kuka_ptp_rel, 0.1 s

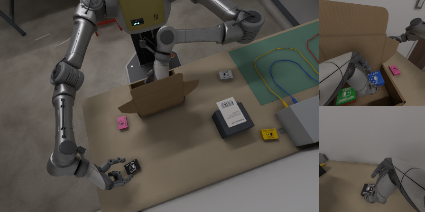R joints 76 43 -41 39 111 -67 6, 853 -245 54, -18 72 -67, 97 23 -2, 33, tips 13 16 134, 17 85 135, 7 47 80, -11 43 71. L joints 82 43 -68 130 45 -76 126, 570 -84 99, 4 -59 -80, -100 -9 2, 23, tips 14 -23 134, 17 -76 135, 7 -48 68, -11 -47 60. Torso joints 536. Base. Camera 911 -59 765, -36 1 -93, 25 96 -9

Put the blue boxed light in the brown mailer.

R: PTP_REL {A1 -0.06, A2 0.01, A3 0.01, A4 0.02, A5 0.02, A6 0.02, A7 -0.04}
R: GRIP(33.1)
L: PTP_REL {A1 -1.15, A2 -0.83, A3 -1.11, A4 -0.47, A5 -1.99, A6 0.10, A7 0.14}
L: GRIP(8.1)
